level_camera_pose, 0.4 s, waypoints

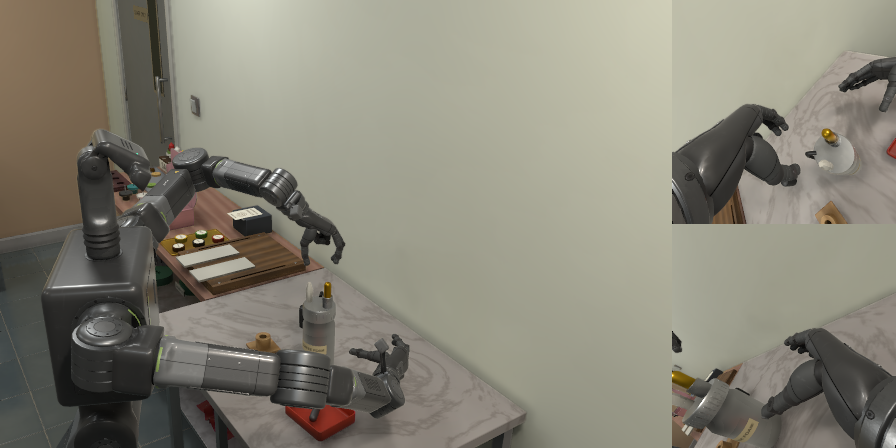R 115 879 1337, -48 18 86, 87 0 49, 96, tips 15 -12 123, 21 106 124, 4 106 126, -13 107 122, -27 101 104. L -20 725 1488, 0 100 0, -96 0 -29, 57, tips 15 -11 124, 24 -83 126, 6 -83 125, -10 -41 62, -22 -39 57. Base. Camera 1021, 1 39 92, 100 -2 0
R529720584452518586587500549096t500500500i500500500m500500500r500500500l500500500 L495681622500600500404500471057t500500500i500500500m500500500r500500500l500500500 B500500500

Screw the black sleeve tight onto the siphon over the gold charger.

R510722584480517596598500521096l499503498 L487711649500600500413500450057t500501500i500501500r500501504l501500502
